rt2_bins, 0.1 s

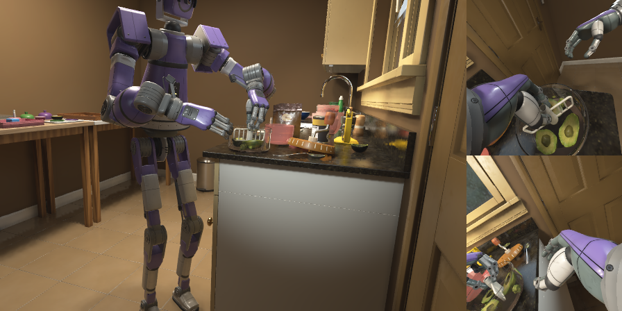R 519 -98 1004, -18 86 -47, 98 20 0, 48, tips 15 15 124, 21 79 126, 4 78 125, -12 79 121. L 446 91 993, -6 -17 -98, -96 27 2, 12, tips 14 -32 124, 24 -58 126, 6 -59 125, -10 -43 56. Base. Camera 1251 -650 1099, -76 63 -19, 63 78 4

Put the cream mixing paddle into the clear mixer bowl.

0 128 128 128 128 128 128 127 128 128 128 128 128 128 128 128 128 128 128 128 128 129 127 128 128 127 255 128 128 128 128 128 128 128 128 128 128 128 128 128 128 128
